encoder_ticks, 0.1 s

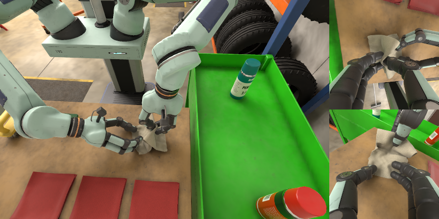R joints -12 80 20 61 5 54 -40, 609 288 825, -23 76 -60, 89 42 19, 36, tips 0 -30 176, 15 29 178, -15 29 178. L joints 61 57 72 95 140 -87 -29, 597 370 876, 4 -22 -97, 17 -96 22, 0, tips 0 7 177, 15 -9 178, -15 -9 178. Torso joints 492. Camera 872 433 1345, -60 -6 -80, -8 100 -2
1911,2963,2276,2739,2107,2662,1594,36,0,-30,176,15,29,178,-15,29,178,2741,2701,2864,3131,3641,1060,1716,0,0,7,177,15,-9,178,-15,-9,178,492

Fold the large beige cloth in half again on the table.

1926,2954,2274,2752,2101,2668,1582,38,0,-32,177,15,28,178,-15,29,178,2729,2704,2853,3141,3622,1074,1732,0,0,-22,159,15,13,167,-15,13,167,492
